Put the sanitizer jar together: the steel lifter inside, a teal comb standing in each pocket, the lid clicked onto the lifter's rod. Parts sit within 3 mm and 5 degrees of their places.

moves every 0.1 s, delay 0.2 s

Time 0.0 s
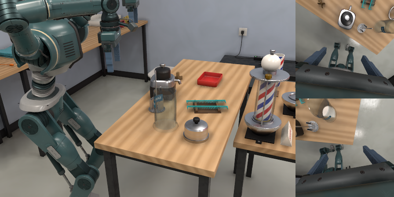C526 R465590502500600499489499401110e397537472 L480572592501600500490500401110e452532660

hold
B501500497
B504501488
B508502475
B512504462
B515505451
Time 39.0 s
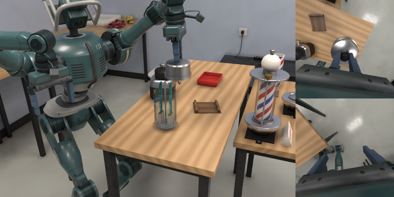C526 R419610462500600499428499431110e347556482 L519588510507600497466500406024e510556583

L482513513
L490508507
L496503503
hold
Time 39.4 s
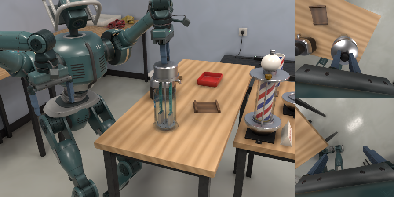C526 R419610462500600499428500431110e347556482 L511592517506600498466500406024e514555591

hold
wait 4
L500506500
L500513500500501500500
L501521500
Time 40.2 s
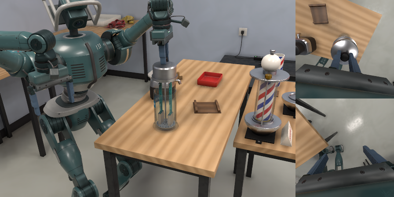C526 R419610462500600499428499431110e347556482 L511593517506600498466500406024e514556591

L501525500
L501522500
L500517500
L500512500
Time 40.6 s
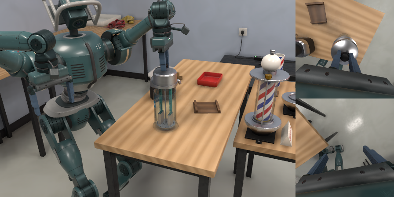C526 R419610462500600499428499431110e347556482 L511602517506600498465500406024e517559591

L500510500
L500508500
L500507500
L500506500e500499502
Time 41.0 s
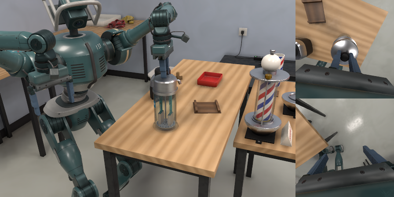C526 R419610462500600499428499431110e347556482 L511607516506600498465500406024e518561592

L500508500
L500510500500500500500
L500513500
L501516500
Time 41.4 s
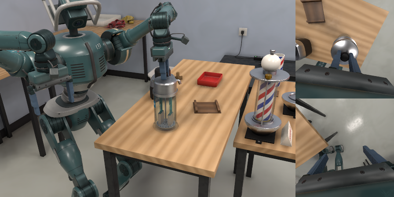C526 R418610462500600499428499431110e347556482 L511608517507600497465500406024e518560592

L501518500
L501519500
hold
L501515500
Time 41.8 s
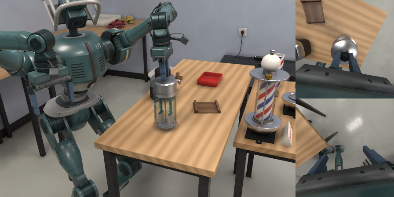C526 R418610462500600499428500431110e347556482 L511609517507600496465499406024e519561593

L501512500
L500509500
L500506500
L500504500
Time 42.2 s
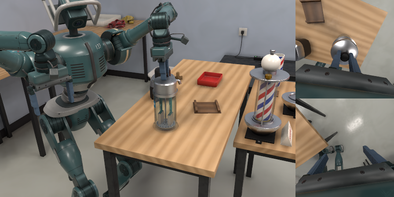C526 R418610462500600499428500431110e347556482 L511609516507600496465499406024e519561592

L500503501
hold
hold
hold
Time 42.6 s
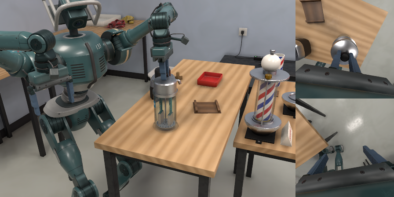C526 R419610462500600499428499431110e347556482 L511609517507600496465499406024e519561593

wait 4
L500500500500500500500
hold
hold
hold
L500500500500500500515
hold
hold
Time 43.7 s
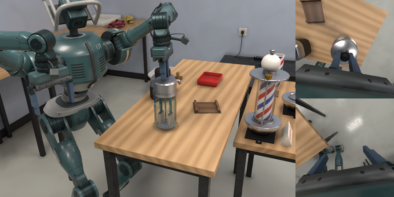C526 R419610462500600499428499431110e347556482 L511609517506600496465499406026e519561593

hold
L500500500500500500505
L500498500
L500494500501500500512
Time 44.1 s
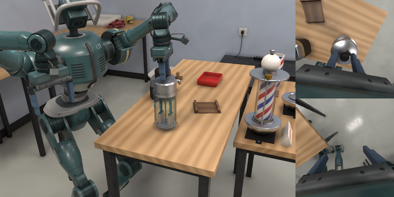C526 R419610462500600499428499431110e347556482 L511608517506600496465499406044e519561593

L500486501
L500478501500500500516
L500474505
L500476510499500500517
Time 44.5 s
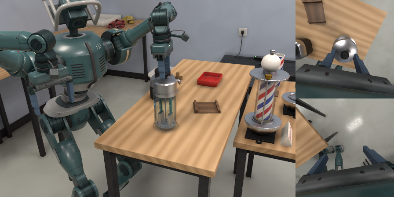C526 R419610462500600499428499431110e347556482 L511603517506600497465499406065e517559592

L501480516
L501484521500500500516
L502488525
L502490527500500500509
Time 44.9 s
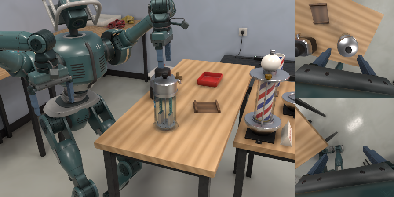C526 R419610462500600499428499431110e347556482 L512594523507600496465498406091e518556598

L502492524e501496522
L501493518
L500496510
L500499504
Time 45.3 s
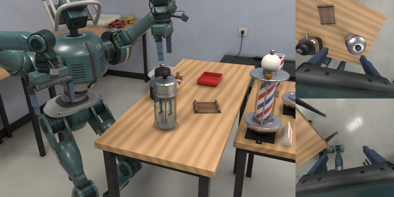C526 R419610462500600499428500431110e347556482 L513590533507600496465498406100e519555607

hold
hold
hold
hold
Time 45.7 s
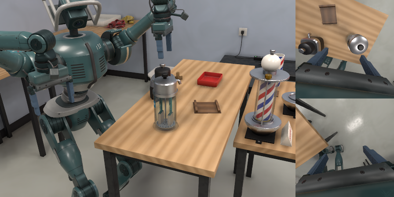C526 R419610462500600499428499431110e347556482 L513590534507600496465498406100e519555608

hold
hold
hold
hold
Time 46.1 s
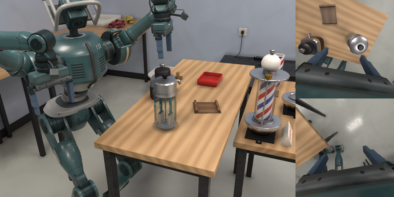C526 R419610462500600499428499431110e347556482 L513590534507600496465498406100e519555608

hold
hold
hold
hold
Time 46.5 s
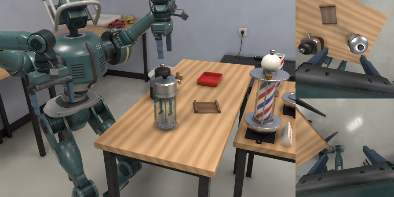C526 R419610462500600499428499431110e347556482 L513590534507600496465498406100e519555608

done
